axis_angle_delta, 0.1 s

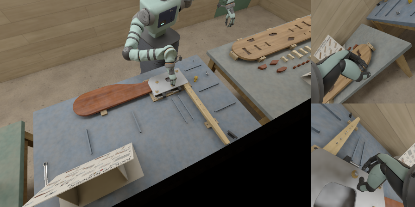R 584 -353 68, 0 -1 -100, 85 -53 0, 11, tips 8 21 91, 16 52 93, 5 37 54. L 467 355 150, 0 0 -100, -98 20 0, 12, tips 13 -27 104, 18 -52 105, 3 -52 105. Base. Camera 1019 -819 845, -42 31 -85, 62 78 -3

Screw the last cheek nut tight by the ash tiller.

right position: -0.1 0.0 0.8; rotation: 0.00 0.02 1.00 2.1; gripper: 0.9; thumb: 0.4 0.2 -0.1; index: -0.1 0.3 0.0; middle: 0.0 -0.1 0.5
left position: 0.0 0.0 0.0; gripper: 1.3; thumb: 0.0 0.0 0.0; index: 0.0 0.0 0.0; middle: 0.0 0.0 0.0
base: 0.0 0.0 0.0
